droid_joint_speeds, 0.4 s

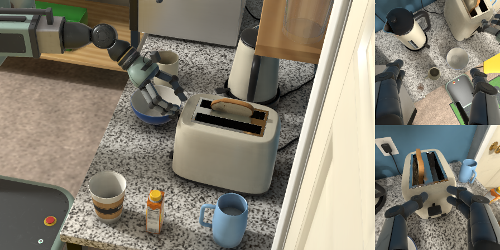R joints -10 92 39 -33 -41 131, 702 -142 1109, 82 -22 -53, -26 -96 0, 36, tips 0 -27 146, 12 26 147, -12 26 147. L joints 5 117 150 14 -98 57, 638 166 1260, 34 -21 -92, -53 -85 0, 126, tips 0 75 145, 12 -74 147, -12 -74 147. Torso joints 715. Camera 887 -1261 2035, -10 74 -66, 98 18 6

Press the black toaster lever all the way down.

[0.05, 0.03, -0.007, 0.20, -0.19, -0.17, 0.71, 0.000, 0.000, 0.000, 0.000, 0.000, 0.000, 0.000, 0.000, 0.000, 0.00, 0.00, 0.000, 0.00, 0.00, 0.00, 0.00, 0.000, 0.000, 0.000, 0.000, 0.000, 0.000, 0.000, 0.000, 0.000, 0.000]
